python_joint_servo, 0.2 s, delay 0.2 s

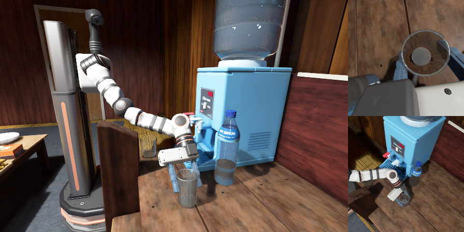R joints 32 35 41 -16 -59 75, 441 -629 650, 8 -72 -69, -99 -11 0, 63. Torso joints 580. Camera 278 -1022 982, 21 94 -27, 98 -21 1
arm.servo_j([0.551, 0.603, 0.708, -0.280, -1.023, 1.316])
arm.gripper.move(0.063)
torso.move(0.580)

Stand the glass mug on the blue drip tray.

arm.servo_j([0.555, 0.599, 0.687, -0.290, -1.005, 1.327])
arm.gripper.move(0.054)
torso.move(0.588)
